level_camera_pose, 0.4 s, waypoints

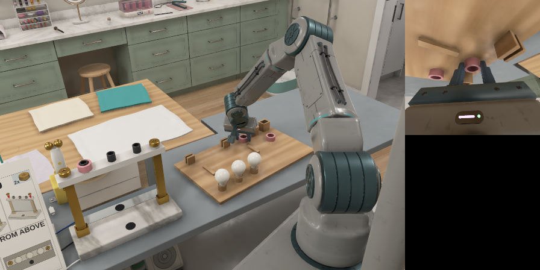R 115 727 1181, 16 85 49, -95 0 31, 34. Camera 759, -3 51 86, 100 5 0
R529682545516585549405500531034

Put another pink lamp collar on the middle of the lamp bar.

R529676545516585549405500531024
